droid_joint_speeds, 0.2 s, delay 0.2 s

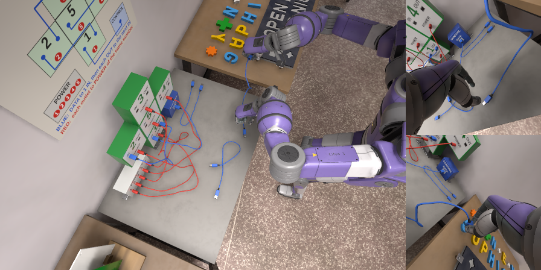R joints 88 36 -58 110 32 -101 39, 557 -162 247, 4 -34 -94, 99 12 0, 1, tips 22 36 125, 17 60 125, 6 45 62, -10 43 55. L joints 108 25 -108 103 50 -80 89, 495 68 95, -18 17 -97, -98 -9 16, 17, tips 15 -24 125, 15 -70 126, 7 -44 74, -10 -41 66. Torso joints 443. Base. Camera 518 547 1094, 12 -33 -93, -94 -33 -1

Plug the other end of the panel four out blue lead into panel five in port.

[0.02, -0.02, -0.03, -0.10, -0.01, 0.10, -0.12, 1.00, -0.007, -0.002, -0.001, 0.000, 0.000, 0.000, 0.000, 0.000, 0.000, 0.000, 0.000, 0.000, -0.01, -0.21, -0.05, -0.13, 0.01, -0.22, 0.04, 0.89, 0.000, -0.022, -0.005, 0.006, 0.028, -0.005, 0.000, 0.000, 0.000, 0.000, 0.000, 0.000, 0.000, 0.000, 0.000, 0.00]
